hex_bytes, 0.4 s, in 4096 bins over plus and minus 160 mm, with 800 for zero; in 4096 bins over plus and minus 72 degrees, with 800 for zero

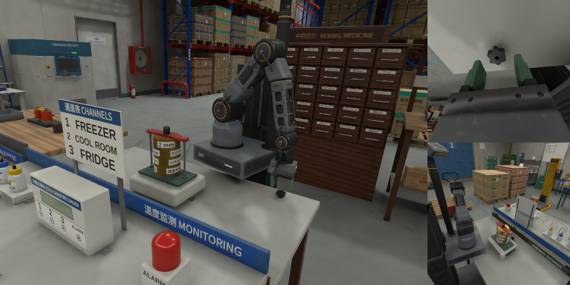R 290 489 981, 0 100 1, -87 -1 48, 56. Base. Camera 546, 1 31 95, 100 -3 0

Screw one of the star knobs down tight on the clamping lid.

81C7DA9947FD7FF7F2856800800800
